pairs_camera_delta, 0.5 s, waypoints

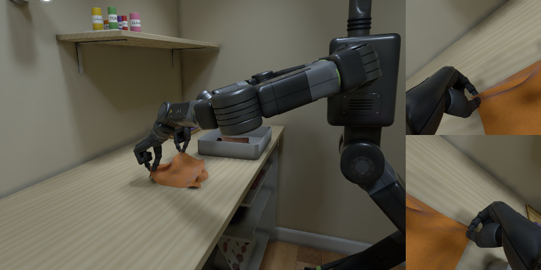R -81 59 1216, 1 98 17, -92 -6 40, 0, tips 18 44 124, 19 58 125, 6 45 63, -10 43 56, -22 41 51. L -174 113 1006, 5 95 30, 93 7 -37, 0, tips 17 -39 123, 18 -54 124, 7 -45 63, -10 -43 56, -22 -42 51. Base. Camera 1191, -2 -97 -24

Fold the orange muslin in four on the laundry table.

R: position x=+16 y=-50 z=-20 rotation rx=+0.7 ry=-0.9 rz=+1.8 thumb thumb_x=-1 thumb_y=+18 thumb_z=-8 index index_x=+1 index_y=-20 index_z=-9 middle middle_x=+0 middle_y=+0 middle_z=+0 ring ring_x=+0 ring_y=+0 ring_z=+0 little little_x=+0 little_y=+0 little_z=+0 | L: position x=+19 y=-50 z=-19 rotation rx=+0.6 ry=+0.0 rz=+1.2 thumb thumb_x=+0 thumb_y=-14 thumb_z=-6 index index_x=+0 index_y=+14 index_z=-6 middle middle_x=+0 middle_y=+0 middle_z=+1 ring ring_x=+0 ring_y=+0 ring_z=+0 little little_x=+1 little_y=+1 little_z=+1 | base forward=+0 left=+0 turn_left=+0.0
